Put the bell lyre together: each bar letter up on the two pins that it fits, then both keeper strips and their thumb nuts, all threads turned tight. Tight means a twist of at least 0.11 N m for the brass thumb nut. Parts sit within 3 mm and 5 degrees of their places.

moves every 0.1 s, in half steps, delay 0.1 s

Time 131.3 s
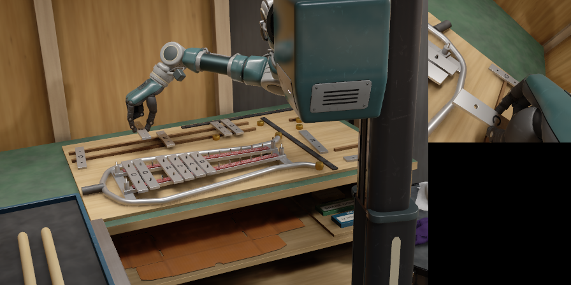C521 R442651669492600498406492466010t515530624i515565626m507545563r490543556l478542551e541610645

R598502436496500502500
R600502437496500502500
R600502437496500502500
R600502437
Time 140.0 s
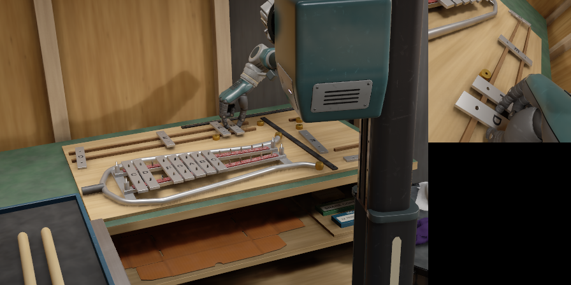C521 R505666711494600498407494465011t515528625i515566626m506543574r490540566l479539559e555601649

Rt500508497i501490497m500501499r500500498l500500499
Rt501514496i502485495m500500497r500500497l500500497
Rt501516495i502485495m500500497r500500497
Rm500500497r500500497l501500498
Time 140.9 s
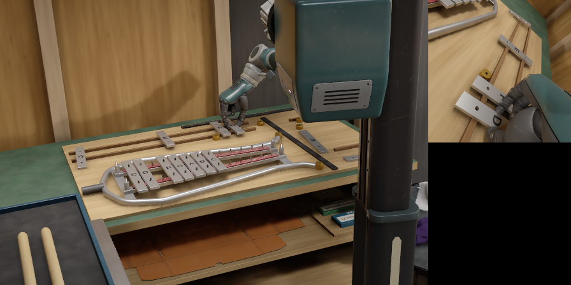C521 R505666711494600498407494465010t515529624i515564626m507544568r490540560l479540554e555601649

R499464495m500500497r500501497l500500498
R498440485
R498430468t501515496m500501498l500501498e547486491
R496442434499500502500m500501498r499501499
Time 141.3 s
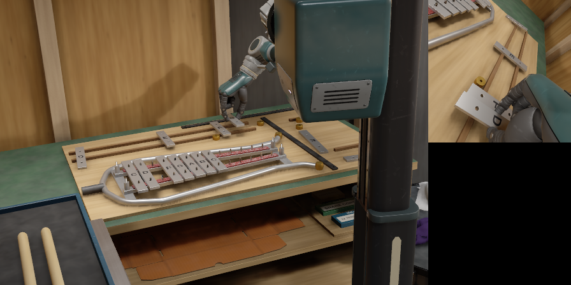C521 R505656708494600498407494465010t515529624i515564626m507544564r491541557l479541552e562600647

R493464404
R491484384498502503500
R489494381r500502499
R489502381498502503500
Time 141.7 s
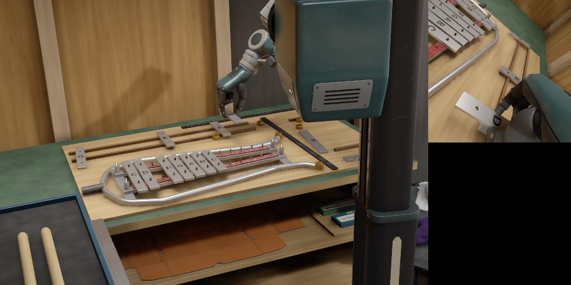C521 R503651688493600498406493466010t515529624i515564626m507545563r490542556l478541551e577605636

R488502382498500503500e549524439
R489502381498500503500e546520439
R489500381500500504500
R489500381
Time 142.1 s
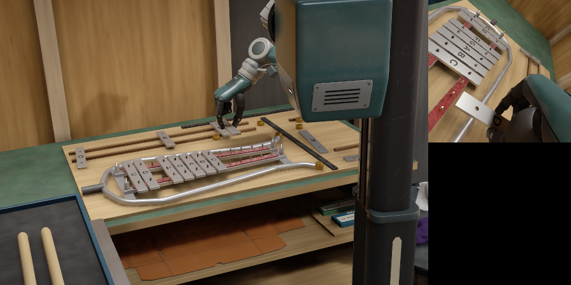C521 R501651667492600498406491466010t515529624i515564626m507545563r490543556l478541551e585608626

R488500385498500503500
R490508393
R490518409499500502500
R493526439499500502500
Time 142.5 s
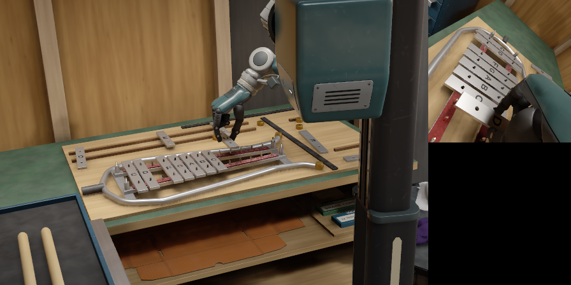C521 R499652645490599497406489466010t515529624i515564626m507545563r490543556l478541551e592612613

R495530469
R499522490
hold
hold
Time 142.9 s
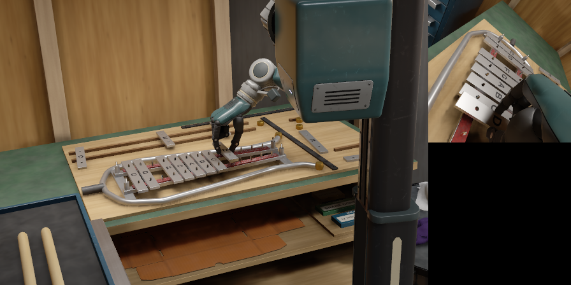C521 R499657639489599497406489466010t515529624i515564626m507545563r490543556l478541551e593614607

hold
hold
hold
R497500501
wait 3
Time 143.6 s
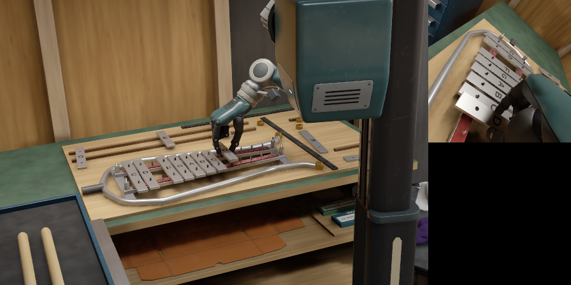C521 R499657640489599497407489466010t515529624i515564626m507545563r490543556l478541551e593614608

hold
R498500496504502500500
R496502495507502500500
R496504495
R499506497
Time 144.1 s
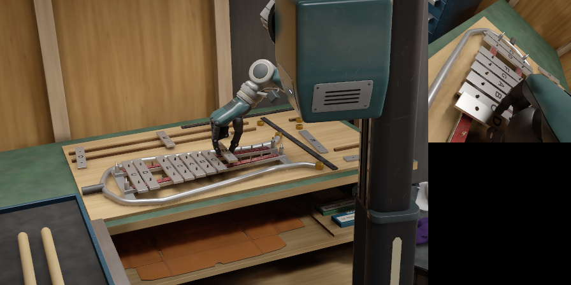C521 R498657639489599500406490467010t515529624i515564626m507545563r490543556l478541551e593614607

R499508497501500498500
R499508497
R498508499
R498508499
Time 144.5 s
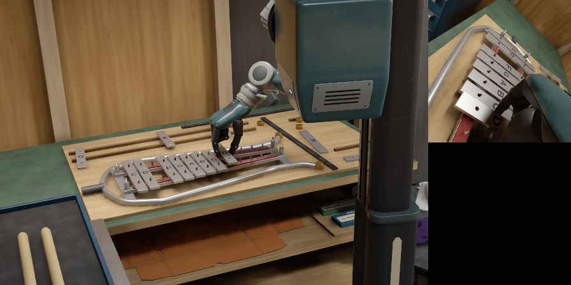C521 R498659639490599500406490467010t515529624i515564626m507545563r490543556l478541551e593615606

hold
hold
hold
R499500497t501508498i501493498
Rt501500500i500499500
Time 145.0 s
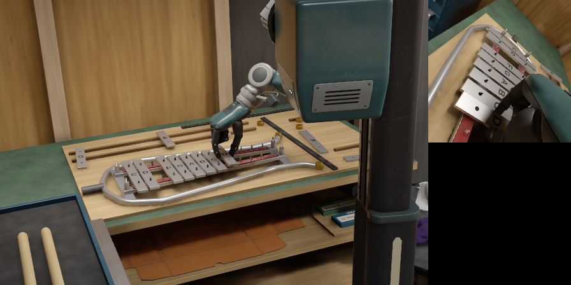C521 R498660639490599500406490467010t515529624i515564626m507545563r490543556l478541551e593615606

Rt500499500i500501500
Rt500498500i500501500
Rt500498500i500502500
Rt500498500i500503500
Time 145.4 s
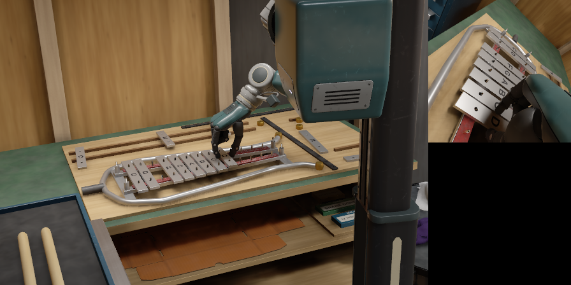C521 R498660639490599500406490467014t515527625i515566626m507545563r490543556l478541551e593615606

Rm500501503r500498504l500500503
Rm500498507l500499503
Rm499499508r500498507l501498506
Rm500498505l500499503
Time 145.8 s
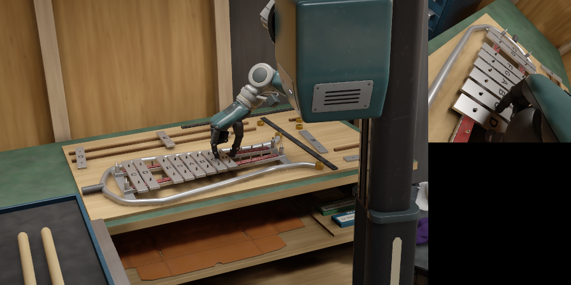C521 R498660639490599500406490467016t515525625i515569626m507543569r490541560l478540554e593615606

Rm500499503r500500504
Rm500500502r500500502l500500502
R498492499m500500502r500500502
R498478499m500501502r500500502
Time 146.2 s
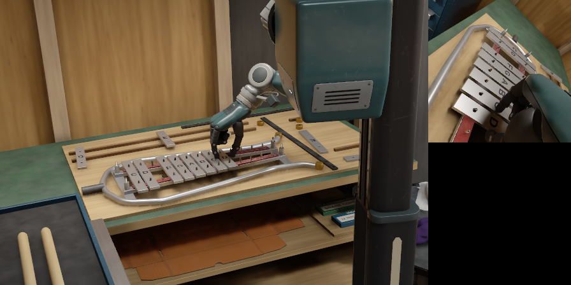C521 R498660639490599500406490467016t515525625i515569626m507542572r490541564l478540557e593615606

R489466510l500500502
R472462527
R453468551
R438484567499500497500l501499500
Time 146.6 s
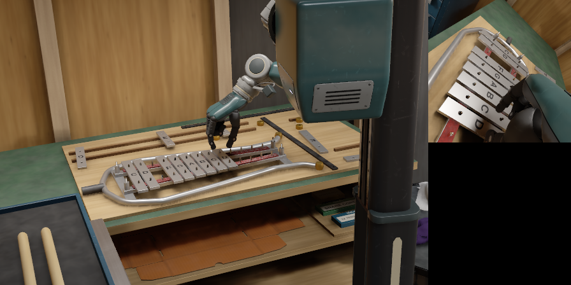C521 R494653645490599500406490467016t515525625i515569626m507543574r490541566l478540559e589614614

R430494577
R426498579499500497500
R426498579502498497500
R428498580502498497500
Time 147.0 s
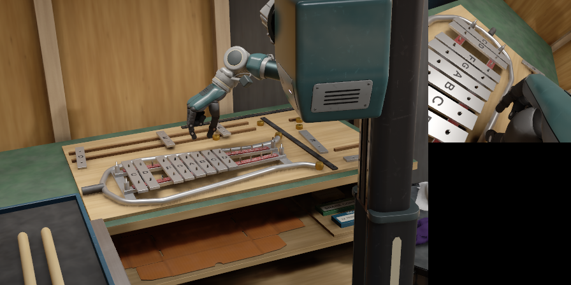C521 R480653661492600499406492466016t515525625i515569626m507543574r490541566l479539559e574613631

R428496580502500497500
R429498578
R429498578501500498500
R429500578501498498500
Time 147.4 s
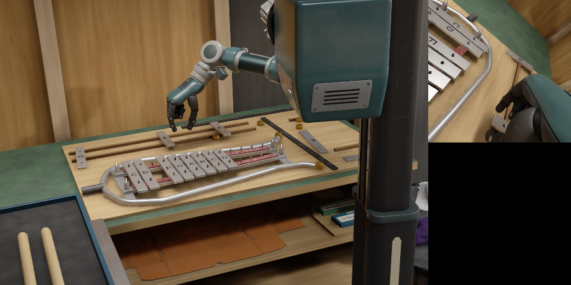C521 R467653676494600499406494466016t515525625i515569626m507543574r490541566l479539559e561611640

R437510572502498497500
R451528557
R469540535
R486540515
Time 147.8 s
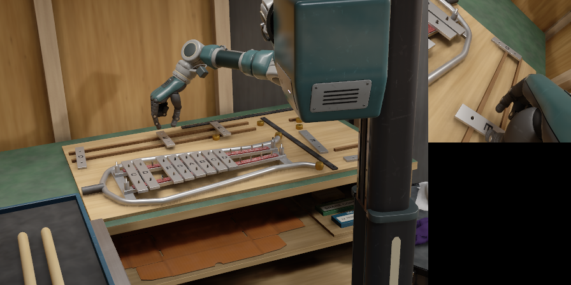C521 R455657689496600499407496465016t515525625i515569626m507543574r490541566l479539559e542605649

R498528503
R502514497
hold
hold
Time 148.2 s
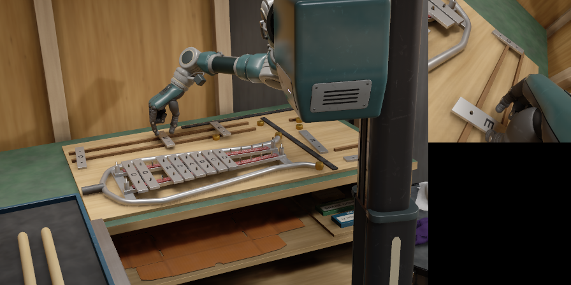C521 R454662691496600500407496465016t515525625i515569626m507543574r490541566l479539559e537606648

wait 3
R504498498
R505496496
hold
hold
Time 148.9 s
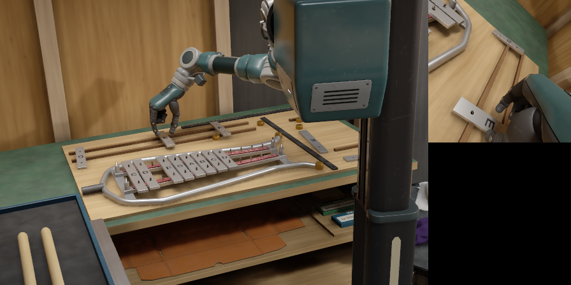C521 R454661690496600500406496465016t515525625i515569626m507543574r490541566l479539559e538606648

hold
R503510499497502501500
R503520499
R503524499497502501500
R501516498
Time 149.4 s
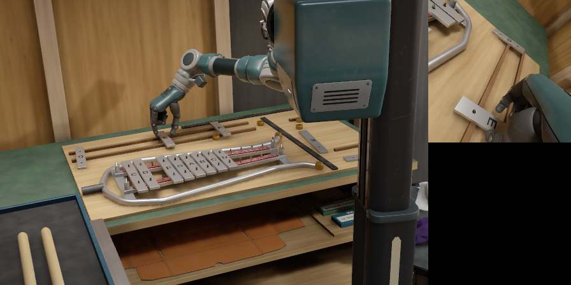C521 R454664691496600498406495466016t515525625i515569626m507543574r490541566l479539559e537607647

R501508498
R502502497
hold
hold
Rt500506500i500493500
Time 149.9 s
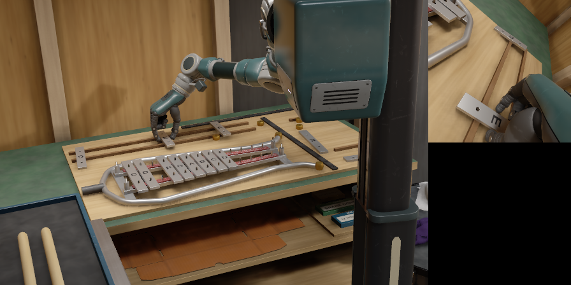C521 R454666691495600498406495466016t515525625i515569626m507543574r490541566l479539559e536608647

hold
Rt500506500i501493500
Rt500503499i501494498
Rt501509497i502489496m500500499r500500498l500501499
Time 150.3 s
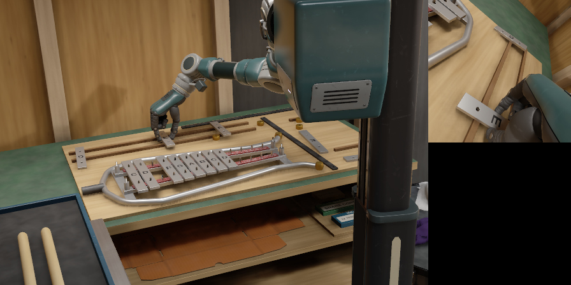C521 R454666691495600498406495466011t515528625i515565627m507543574r490541566l479539559e536608647

Rt501514496i502485495m500500497r500500497l501500497
Rt502516495l501500497
Ri502486496m500500497r500500497l501500497
Rm500500497r500500497
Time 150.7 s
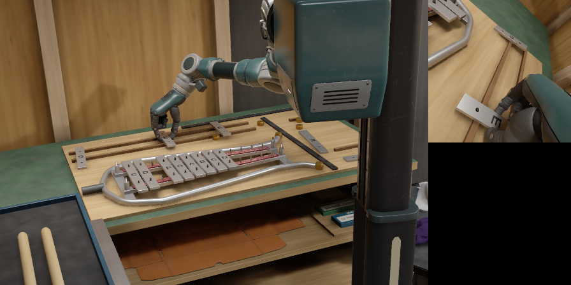C521 R454666691495600498406495466010t515529624i515563626m507543571r490540563l479539556e536608647

Rm500500497r500500497l500500498
hold
R502496497t501514496i502485495m500500497r500500497l500500498
R502482497
R504464498m500500497r500501497l500501498
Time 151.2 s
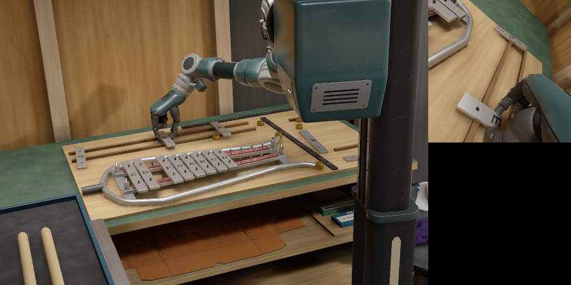C521 R454666691495600498406495466010t515529624i515564626m507544567r490540559l479539553e537608647

R510440492
R520428479m500501498l500501499
R543438456499500502500r499501499l500501499
R568462434
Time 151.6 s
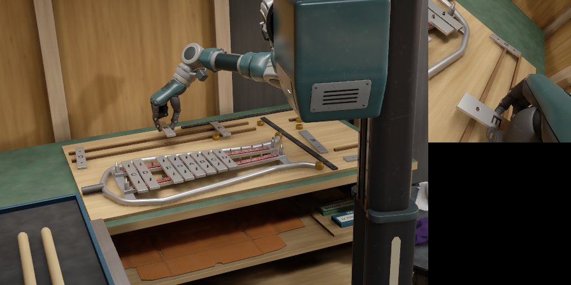C521 R456656689495600498406495466010t515529624i515563626m507544564r491541557l479540552e542606648

R586484421498500503500e603524458
R588494418m500501499r500502499l500501500
R587500419498500503500
R585502418
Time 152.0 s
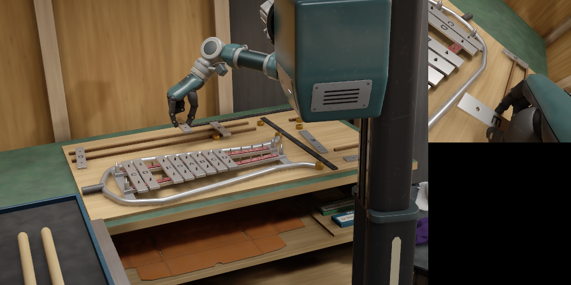C521 R473651673493600498406493466010t515529624i515563626m507545563r490543556l478542551e567611637

R585504418498500503500
R586502417
R585502418498498503500
R584502420
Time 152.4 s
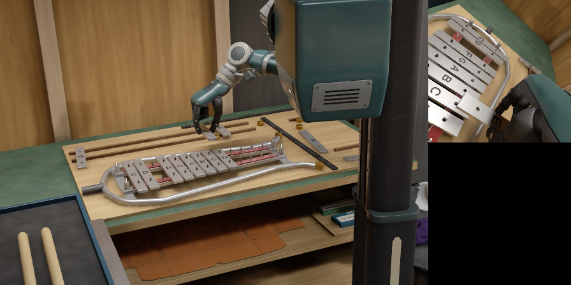C521 R490651657491600498406491467011t515529624i515563626m507545563r490543556l478542551e584613621

R575510426499500502500
R564518438499500502500
R539528458
R520532479
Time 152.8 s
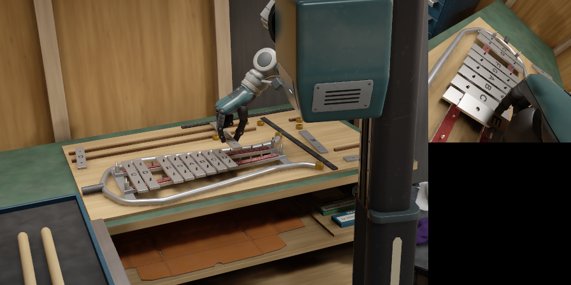C521 R505653644489599498407489466011t515529624i515563626m507545563r490543556l478542551e595613605

R504524493
R499510497
hold
hold
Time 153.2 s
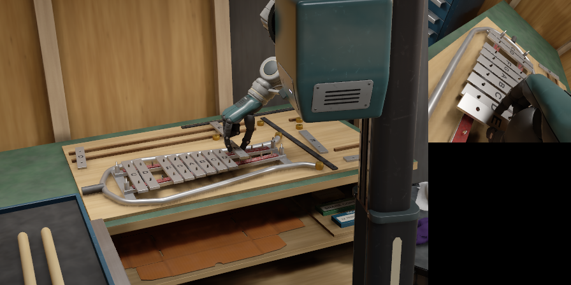C521 R506657642489599497407489466011t515529624i515563626m507545563r490543556l478542551e595613604

hold
hold
R497500498
R496500500
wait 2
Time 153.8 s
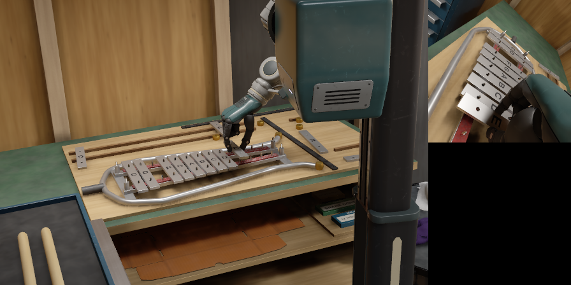C521 R506657642489599497407489466011t515529624i515563626m507545563r490543556l478542551e595613604

hold
R498500496501500498500
R497502498504500498500
R495504497
hold
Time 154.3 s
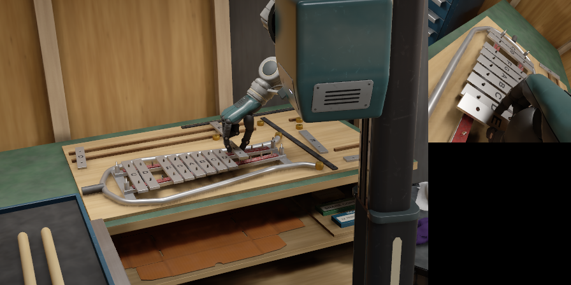C521 R506657642490599498407490466011t515529624i515563626m507545563r490543556l478542551e595613604

R498504499
R499504497
R499506497
R499506497
